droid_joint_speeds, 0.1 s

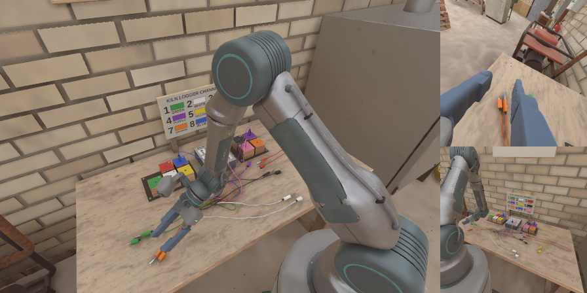R joints -17 42 126 98 56 5, 426 332 144, -2 85 -52, 99 10 12, 41. Torso joints 283. Base. Camera 45 324 760, 66 -40 -64, -54 -84 -3

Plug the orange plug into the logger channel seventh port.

[0.06, 0.39, -0.45, -0.55, 0.34, 0.09, 0.54, 0.000, 0.000, 0.000, 0.00]
